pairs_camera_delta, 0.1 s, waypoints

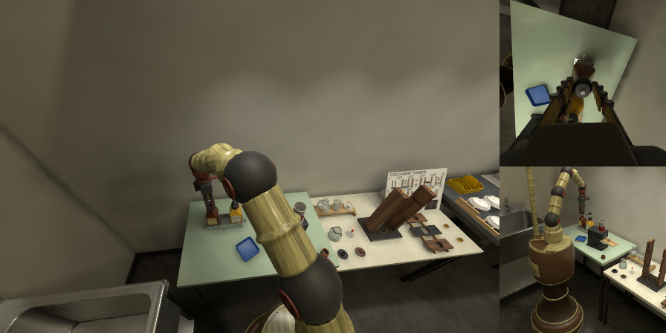R -208 187 904, 0 74 68, -40 -62 67, 39. Base. Camera 1745, 0 -74 -68

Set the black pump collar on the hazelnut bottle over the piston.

position x=+0 y=+6 z=+5 rotation rx=+0.5 ry=+0.1 rz=+0.0 grip=-12 | base forward=+0 left=+0 turn_left=+0.0
